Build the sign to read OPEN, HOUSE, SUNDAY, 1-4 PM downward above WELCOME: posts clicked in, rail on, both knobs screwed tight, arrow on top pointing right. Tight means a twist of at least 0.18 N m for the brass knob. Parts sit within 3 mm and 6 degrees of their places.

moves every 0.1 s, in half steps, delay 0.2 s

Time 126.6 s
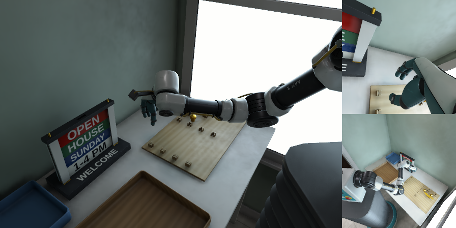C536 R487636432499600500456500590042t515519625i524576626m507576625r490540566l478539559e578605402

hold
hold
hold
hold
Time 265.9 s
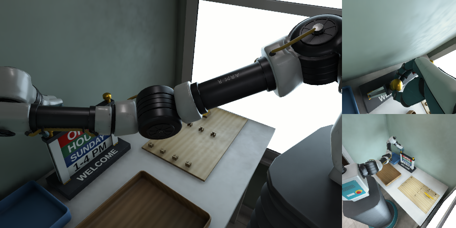C536 R418611383500600500497499600021t513528624i524565625m506564624r490543556l478542551e499577357

R502496499498478501500t500498500i499502500m500502500
R502498499497450499500t500497500i500504500m500504500
R504498498499428498500t500497500i500504500m500504500
R506496500499412498500i500502500
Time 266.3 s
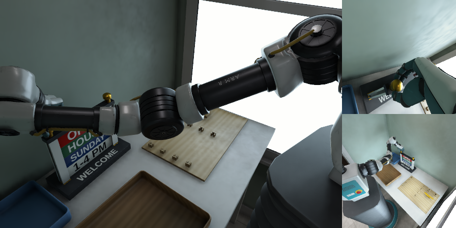C536 R417611383499600500480500598027t512525624i523567625m506566625r490542556l478542551e502582362

R506496500499398498500
R506496498499388498500t500500499
R505496496499384498500
R504496494497390499500
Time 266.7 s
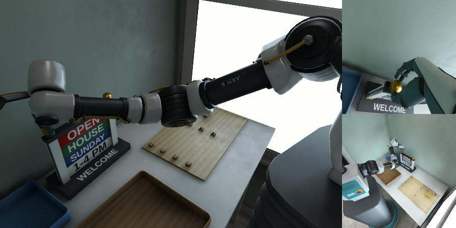C536 R417611384500600501421499561031t512523624i523569625m506569625r490542556l478542551e513586386

R504496494497400499500t501500500i500501500m500501500r500500503l500498504
R504494494497406499500t502500501m500502500r500499503l500499503
R502494495497416499500i500502500r500498507l501498506
R501494497497428499500r500499505
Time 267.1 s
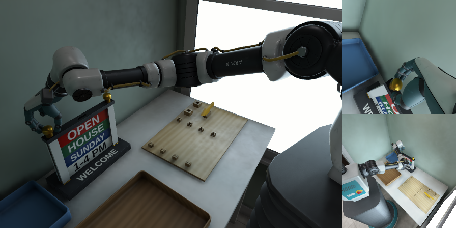C536 R418611383500600501401500489032t513523624i523570625m506570625r490542558l478540554e520569409

R500496500498432501500t501500500l501499504
R502496499498434501500r500500502l500500502
R504496498500436500500r500500502l500500502
R503496497500436500500r500500502
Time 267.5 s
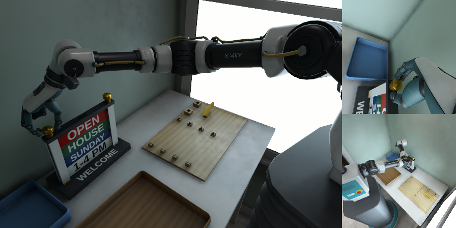C536 R417611383500600501415500447033t514523624i523571625m506571625r490541563l479539558e517566409

R503496497500442500500r500500502
R504496494500464500500
hold
R506496500
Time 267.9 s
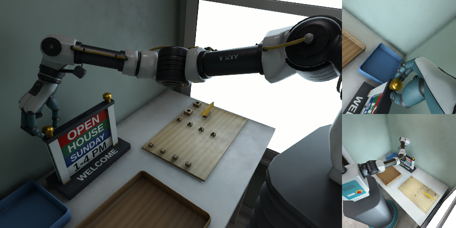C536 R417611383500600500446500416033t515523624i523571625m506571625r490540566l479539559e507568395

hold
hold
hold
R504496498500506500500t500504500i501497500m500496500
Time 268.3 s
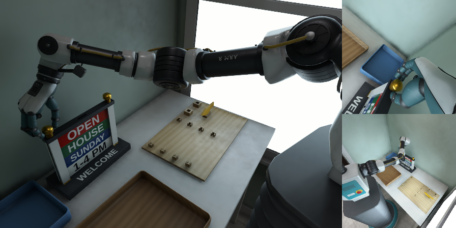C536 R417611383500600500447500415033t515523624i523571625m506571625r490540566l479539560e507568395

R504496500500516500500
R505496502501538502500t500504500m500496500
R504496500501556502500t500504500i500497500m500497500
R506496498500566500500
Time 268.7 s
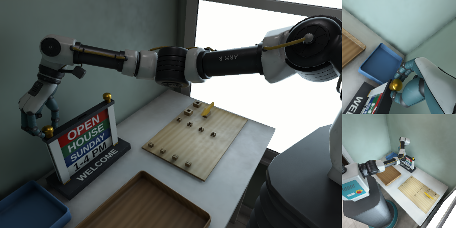C536 R417611383500600501436501423026t515526624i524568625m506567625r490540566l479539560e511568400

R505496496498568501500t501502500i499500500m500499500
R505496496498568501500t503520494i498491498m500491497r500500498l500500498
R503496497500568500500t505536484i497483495m499483492r500500497
R501498497500574500500t506539481i498480493m499480490l501500497
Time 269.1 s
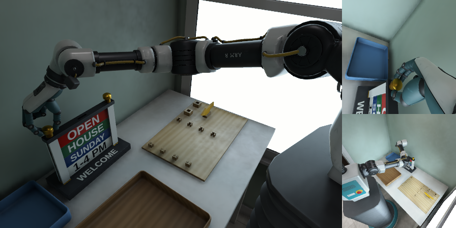C536 R418611383500600500410500457025t514527624i524568625m506567625r490540566l479539559e517566409

R501498497500586500500t505537483m499480491r500500497
R501498497500596500500t504534485i498483494m499483492r500500497l501501497
R499498498500604500500t504529488i497486495m499486494
R499498498500612500500t503523492i497489497m500490496r500500497l500500498
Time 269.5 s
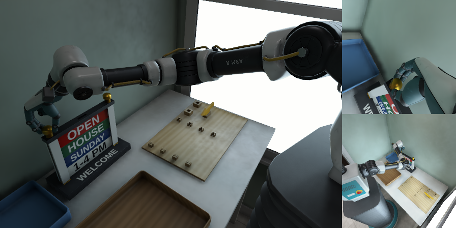C536 R418611383500600500401500514020t515530624i525566625m506564624r490540562l479539556e519573406

R499498498502614499500t502517494i498493498m501494498l500500498
R499498498501612497500t501513496i498495499m501496499r500501497l500500498
R501498497501598497500t501511498i499497500m500498500l500501498
R501498497501586497500t503511498r500501498l500501498
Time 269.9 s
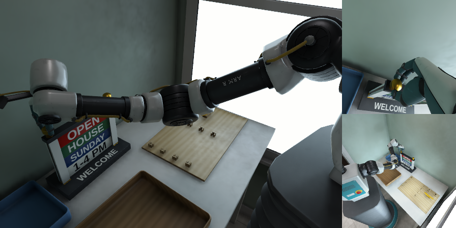C536 R418611383499600499450500587022t513528624i524565625m506563624r490540559l479540553e508587372

R503498497501570497500r499501498
R505498496502540499500t506511498i500500499m500498500l500501499
Rt505508499m500499500r499501499
Rt505506499r500501500l500500501
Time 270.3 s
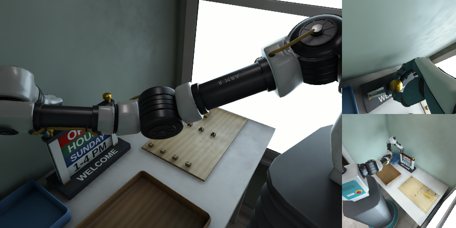C536 R417611383500600500495500600022t512527624i524565625m506564625r490542557l478541551e499579358

Rt505509498r500501501
R502498499497498499500t503507498r500500501
R502498499497492499500t500502500i500499500m500499500r500499500l500500499
R502498499499480498500t500498500i500502500m500502500
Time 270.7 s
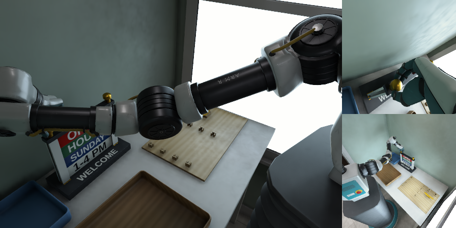C536 R418611383499600501497499600023t513527624i524566624m506564625r490542557l478541552e499577357

R502498499499452498500t500497500i500504500m500504500r500500499
R504498498497428499500t500496500i500505500m500505500
R506498500497410499500i500501500
R506496500500398500500
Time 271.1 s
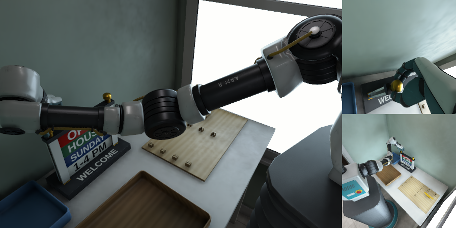C536 R417611383500600500466500594030t513523625i524569624m506568625r490542556l478541551e504585366

R506496498500390500500t501499500i500499501m500502500r500499502l501499502
R505496496497388499500t502500500i500501501r500499506l501498505
R504494494497392499500i500502501r500499506l500500504
R502494495497400499500l500499503
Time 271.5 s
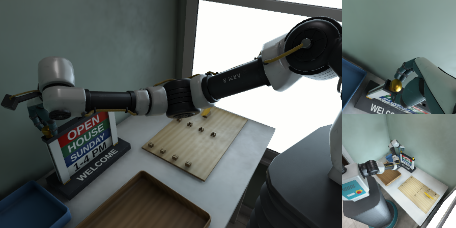C536 R418611383500600501409500542033t513522625i524569625m506571625r490541559l478540553e516583394

R501494497497408499500i500501500m501500500r500500502l500500502
R501494497498418501500r500500502
R500494500498428501500r500500502l501500502
R501496502498432501500r500500502
